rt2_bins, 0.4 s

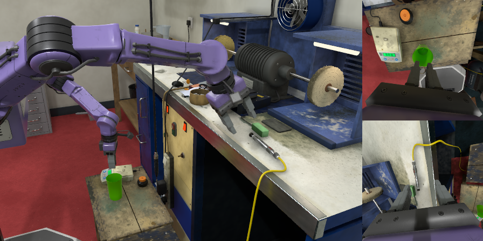R 680 -417 958, 51 0 -86, -86 0 -51, 60. L 410 133 562, 0 0 -100, -32 -95 0, 19. Camera 230 -1045 1301, 36 84 -41, 92 -40 1

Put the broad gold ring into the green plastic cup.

0 128 128 128 128 128 128 91 126 129 125 128 128 128 254
